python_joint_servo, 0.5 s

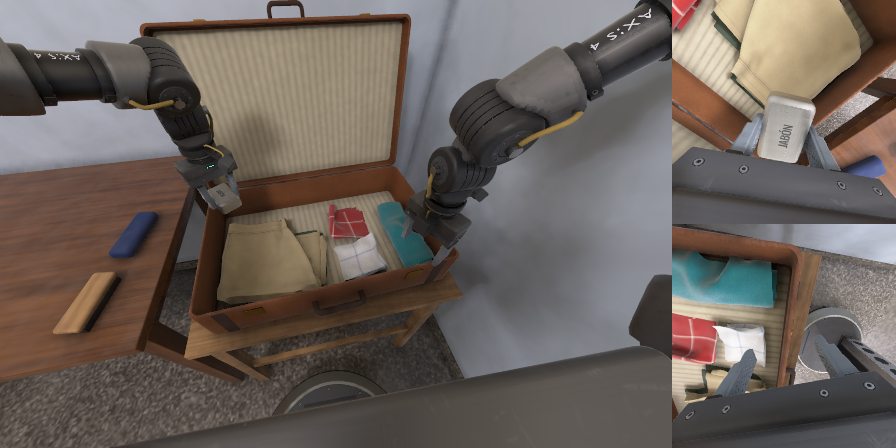R joints 138 25 -146 136 -40 12 69, 393 -249 193, 0 1 -100, -90 -43 0, 81. L joints 116 18 -123 82 -70 28 8, 601 210 217, 0 0 -100, -60 80 0, 55. Torso joints 576. Base. Head -9 49. Camera 128 -13 609, 65 -10 -75, -15 -99 0
right.servo_j([2.410, 0.441, -2.548, 2.368, -0.700, 0.205, 1.197])
right.gripper.move(0.081)
left.servo_j([2.032, 0.321, -2.140, 1.430, -1.218, 0.488, 0.138])
left.gripper.move(0.055)
torso.move(0.576)
base.move(0.000, 0.000, 0.000)
head.move(-0.150, 0.851)

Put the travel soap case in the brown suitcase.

right.servo_j([2.410, 0.436, -2.544, 2.366, -0.700, 0.209, 1.202])
left.servo_j([2.032, 0.328, -2.140, 1.435, -1.217, 0.485, 0.136])
left.gripper.move(0.044)
base.move(0.000, 0.000, -0.101)
